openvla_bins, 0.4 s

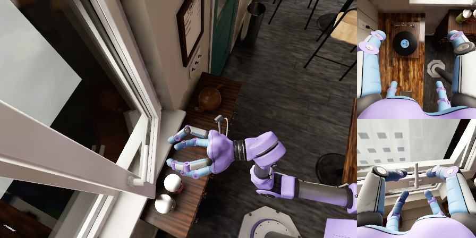R -7 112 679, -96 10 27, 19 93 31, 74, tips 0 -47 179, 47 0 178, 0 47 179, -47 0 179. L 111 813 337, -31 23 92, -35 -93 11, 195, tips 0 110 179, 110 0 179, 0 -110 179, -110 0 179. Camera 2201, -10 -40 -91

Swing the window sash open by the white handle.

done
